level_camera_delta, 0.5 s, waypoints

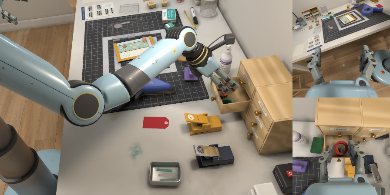R 208 621 591, 66 75 -3, 12 -14 -98, 43. L -600 595 1083, 90 43 -7, -19 23 -95, 104. Camera 767, -6 75 66, 100 8 0

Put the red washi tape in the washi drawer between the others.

R523537503500500500494 L500500500
